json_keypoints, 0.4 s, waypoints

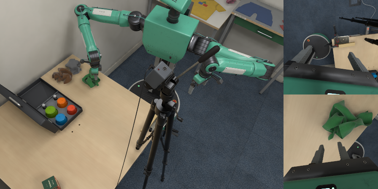R 412 -390 120, -1 0 -100, -87 -49 1, 41. L 409 318 441, -1 0 -100, 89 -46 0, 110. Base. Camera 1292 260 1418, -56 -17 -81, -43 90 11
{"right": {"points": [413.1, -389.8, 240.2, 438.6, -374.5, 120.0, 385.6, -404.6, 120.4]}, "left": {"points": [409.4, 318.8, 560.7, 466.5, 288.3, 440.5, 351.1, 348.2, 440.9]}, "base": [0.0, 0.0, 0.000]}

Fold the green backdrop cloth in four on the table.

{"right": {"points": [414.3, -383.4, 213.0, 443.7, -381.6, 92.7, 382.9, -385.4, 93.3]}, "left": {"points": [409.5, 318.6, 560.8, 466.4, 288.1, 440.5, 351.0, 348.0, 441.0]}, "base": [-0.2, 0.1, -0.001]}
